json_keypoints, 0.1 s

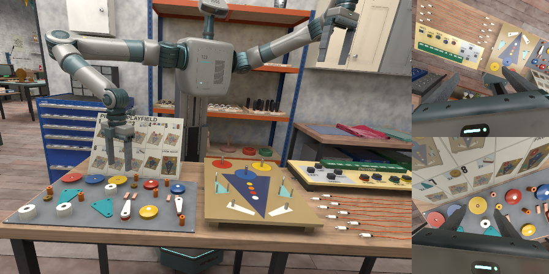R 334 -515 81, 0 0 -100, 83 56 0, 82. L 633 227 532, 0 0 -100, 0 -100 0, 128. Base. Camera 1130 -598 452, -82 48 -30, 48 87 7
{"right": {"points": [334.3, -514.9, 201.1, 291.5, -543.2, 81.2, 376.6, -486.2, 81.1]}, "left": {"points": [633.1, 227.3, 652.4, 632.9, 153.4, 532.3, 632.9, 301.4, 532.5]}, "base": [0.0, 0.0, 0.000]}

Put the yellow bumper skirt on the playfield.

{"right": {"points": [330.2, -525.5, 173.6, 285.4, -550.8, 53.7, 374.1, -499.6, 53.5]}, "left": {"points": [633.5, 227.4, 652.2, 633.2, 153.5, 532.1, 633.1, 301.5, 532.2]}, "base": [-0.1, -0.2, 0.000]}
